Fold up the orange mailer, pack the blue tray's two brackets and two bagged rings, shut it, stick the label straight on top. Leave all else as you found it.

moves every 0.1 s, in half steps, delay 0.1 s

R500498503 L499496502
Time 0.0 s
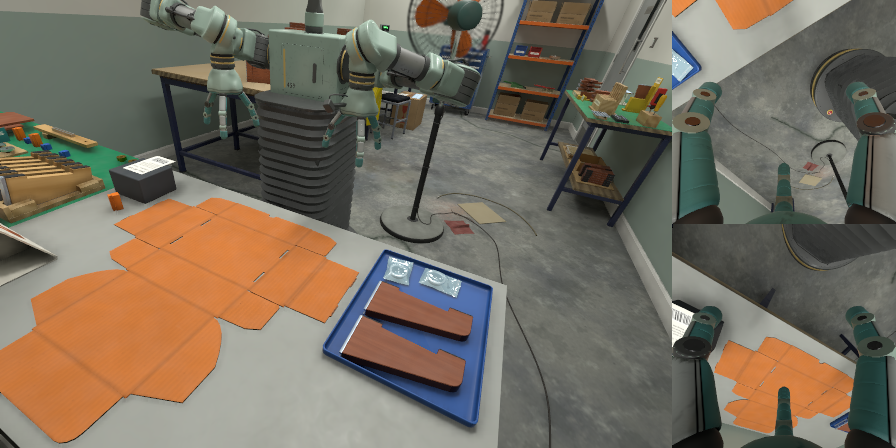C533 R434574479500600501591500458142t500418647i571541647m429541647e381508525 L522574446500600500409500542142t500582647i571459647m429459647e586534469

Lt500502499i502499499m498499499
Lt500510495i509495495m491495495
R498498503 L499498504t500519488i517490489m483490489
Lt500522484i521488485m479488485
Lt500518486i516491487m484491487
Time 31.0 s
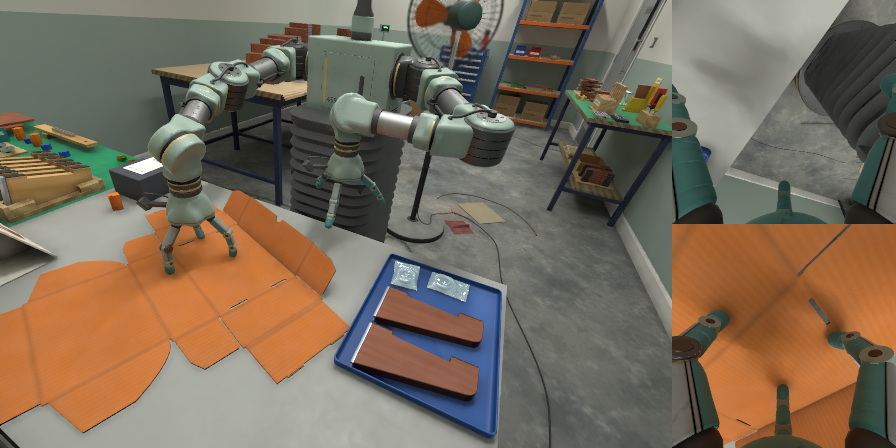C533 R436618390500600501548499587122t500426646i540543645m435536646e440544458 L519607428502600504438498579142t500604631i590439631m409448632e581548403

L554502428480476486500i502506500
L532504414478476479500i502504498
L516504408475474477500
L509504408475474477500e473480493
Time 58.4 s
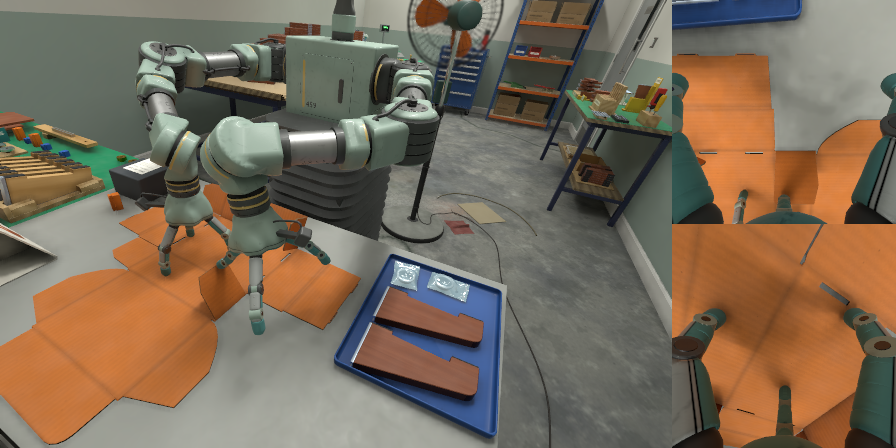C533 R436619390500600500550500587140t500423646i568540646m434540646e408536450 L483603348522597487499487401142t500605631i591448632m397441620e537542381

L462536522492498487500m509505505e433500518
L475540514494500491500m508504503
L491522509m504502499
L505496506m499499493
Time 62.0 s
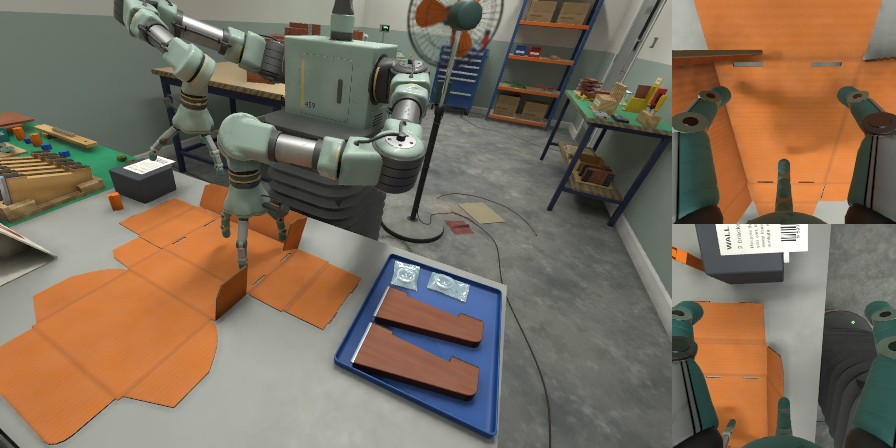C533 R414591457477597513585513551142t500403637i584548637m416548637e381508493 L466612390500600500500500400126t500571648i561465648m438464648e536555383

R482564553500500524500t500496497i504502497m497502497
R491568530499492522500t500495496i505503496m495503496 Lm498499499
R497554515498490516500t500497497e511526457
R503530507499492509500
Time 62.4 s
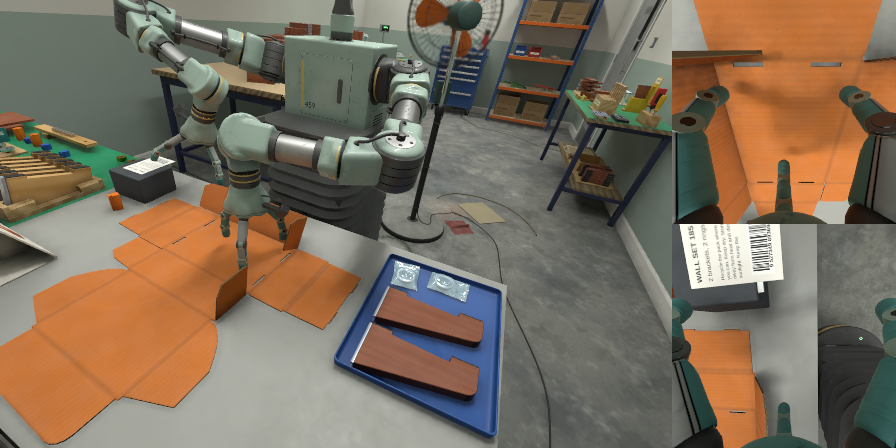C533 R410601466465593513583525551142t500398633i589551633m411551633e379513493 L466612390500600500500500400133t500575646i564463647m436463647e536555383

hold
hold
R502498501
hold
hold
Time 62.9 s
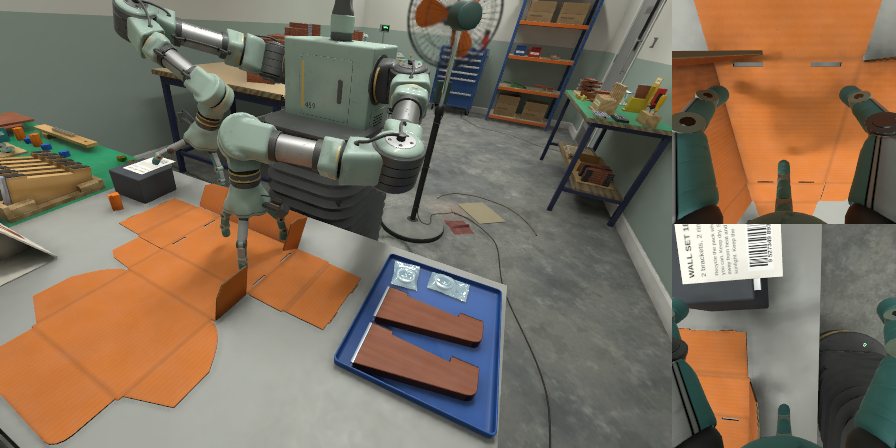C533 R410604466462592511581527553142t500396631i589551633m410552633e380514489 L466612390500600500500500400133t500575646i565463647m435462647e536555383

hold
R501498498 L503498502
R502498497 L506498502
hold
hold
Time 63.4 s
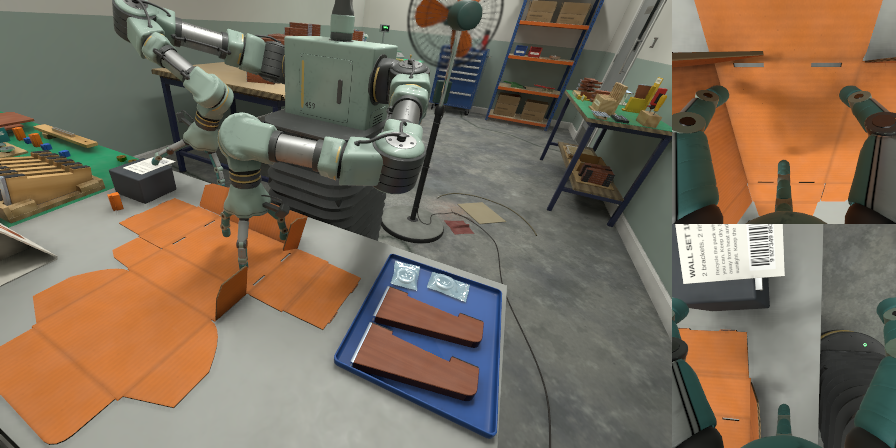C533 R410604466462592511581527553142t500396631i589551633m410552633e380514489 L466612390500600500500500400133t500575646i565463647m435462647e536555383

hold
L500500503
L500522503
L502546501
L503550502
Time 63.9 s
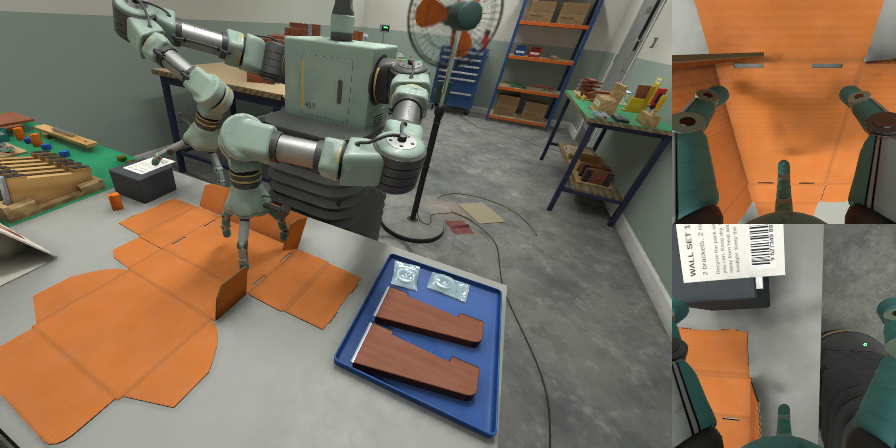C533 R410604466462592511581527553142t500396631i589551633m410552633e380514489 L466613390500600500500500400133t500575646i565463647m435462647e536556383

L503536502
L502516501
L502520501
L502526501
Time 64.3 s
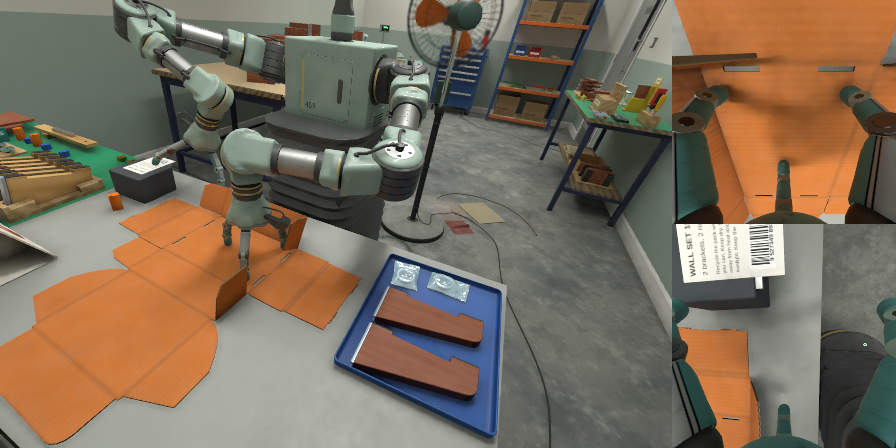C533 R410604466462592511581527553142t500396631i589551633m410552633e380514489 L466618390500600500500500400134t500575646i565463646m436462646e536560384

L503530502t500500501
L504532501i499500501
Lm498501501
L504534501i498500501
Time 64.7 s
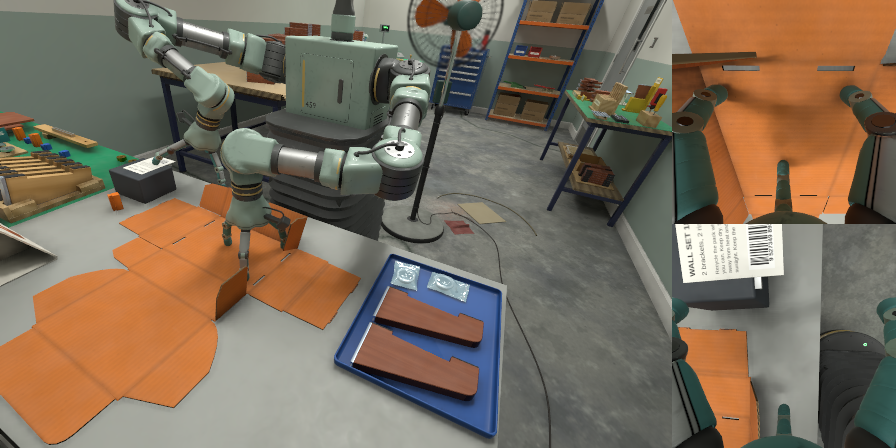C533 R410604466462592511580527553142t500396631i589551633m410552633e380514489 L466619390500600500501500400134t500575646i566463646m436462646e536560384

Lm498502501
hold
Lm497502500
Li497500502
R500500497 Lm497503500
R497504490502502501500
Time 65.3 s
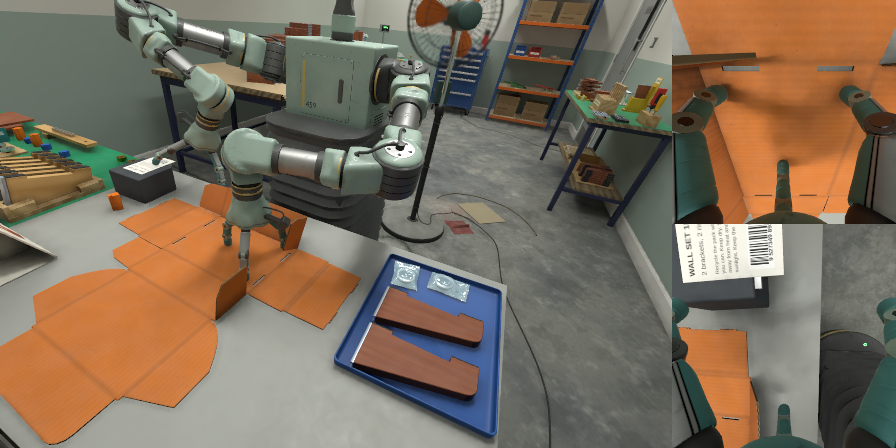C533 R410604466462592511581527553142t500396631i589551633m410552633e380515489 L466618390500600500501500400134t500575647i566462646m436462647e536560384

R494510481502502504500 Lm496503500
R485516462502504504500
R475520445500504503500 Lt500499500i497501501m496503500
R463512432501504496500 L503536502500500500500m497503500
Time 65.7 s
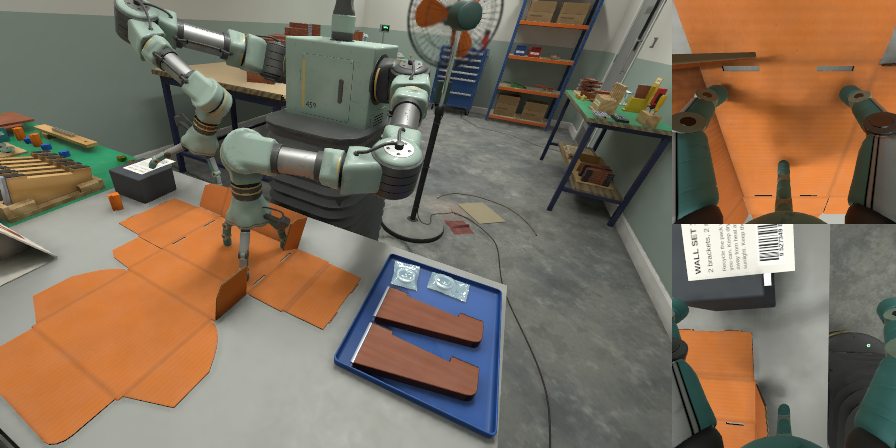C533 R408606462460591513581528552142t500396631i589551633m410552633e381516486 L466618390500600500500500400135t500575647i566462647m435462647e536560384

R457500425501502491500
R467488420502500487500 L505534503i496501502
R483482414504500488500 Lm500503501
R509480415505500489500m498500499 Lt500499501i495501502m501503501
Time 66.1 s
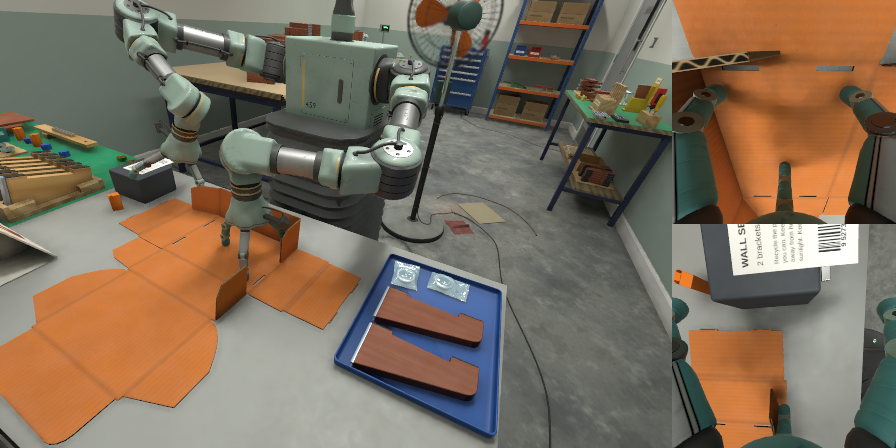C533 R402607449466593514583523551142t500396631i589551633m411552633e381517485 L466619390500600500501500400137t500575646i566462646m432462646e536560384

R531482419506500492500 Lm503503501
R553488432 Li494501502
R570496447 Lt500499501m504503501
R578502467 Lm505503502
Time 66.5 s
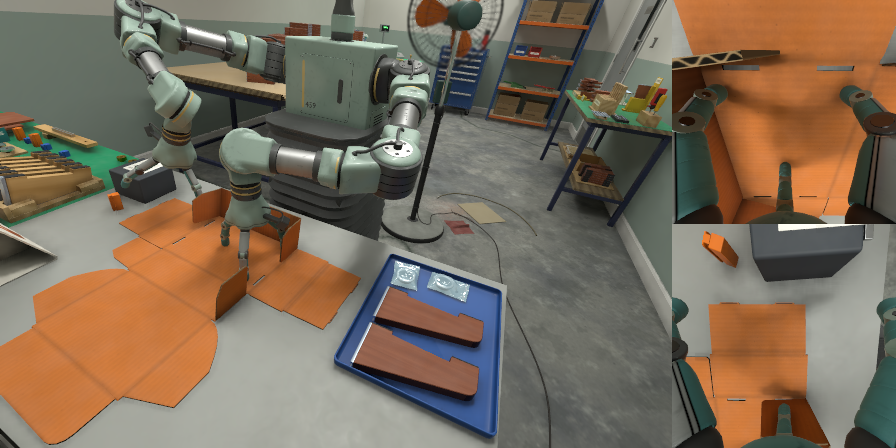C533 R408604435470594517584517552142t500396631i589551633m410552633e387516476 L466619390501600500501500400137t500575646i566463646m431463646e535560384

R578508484 Li493501502m506503502
R568512502m498501498 Lm507503502
R556514511 Lm508503502
R544512517m498502498 Li492501502m509503503
